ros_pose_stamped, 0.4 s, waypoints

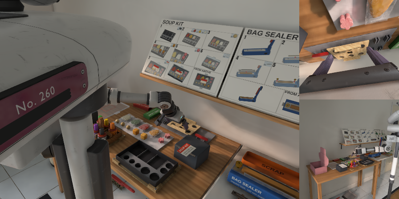R 814 -234 66, 52 -26 -82, 42 91 -2, 104. Base. Camera -123 -332 660, 87 23 -44, 28 -96 3
pose: {position: {x: 0.8140, y: -0.2341, z: 0.0665}, orientation: {x: 0.204, y: 0.931, z: -0.073, w: 0.294}}
gripper: {position: 0.1041}
base: {forward: 0.0000, left: 0.0000, turn_left: 0.000}

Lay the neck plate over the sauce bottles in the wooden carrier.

pose: {position: {x: 0.8176, y: -0.2393, z: 0.0645}, orientation: {x: 0.203, y: 0.929, z: -0.075, w: 0.299}}
base: {forward: -0.0003, left: -0.0001, turn_left: 0.000}
